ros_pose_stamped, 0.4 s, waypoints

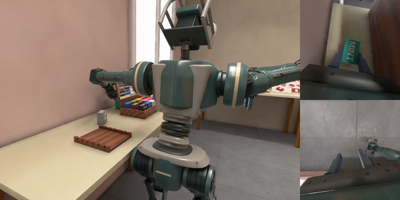R 446 -301 151, 0 -1 -100, -97 -25 0, 51. L 423 676 76, 65 -9 -75, -14 -99 0, 43. Base. Camera -721 -205 405, 87 44 -22, 45 -89 2
right_pose: {position: {x: 0.4464, y: -0.3011, z: 0.1513}, orientation: {x: 0.790, y: -0.614, z: 0.004, w: 0.001}}
right_gripper: {position: 0.0509}
left_pose: {position: {x: 0.4231, y: 0.6759, z: 0.0760}, orientation: {x: 0.935, y: -0.063, z: 0.349, w: 0.026}}
left_gripper: {position: 0.0434}
base: {forward: 0.0000, left: 0.0000, turn_left: 0.000}

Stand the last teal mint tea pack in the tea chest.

right_pose: {position: {x: 0.4462, y: -0.3012, z: 0.1514}, orientation: {x: 0.792, y: -0.610, z: 0.002, w: -0.003}}
left_pose: {position: {x: 0.4125, y: 0.6747, z: 0.0950}, orientation: {x: 0.935, y: -0.062, z: 0.349, w: 0.027}}
left_gripper: {position: 0.0420}
base: {forward: 0.0003, left: 0.0003, turn_left: 0.000}
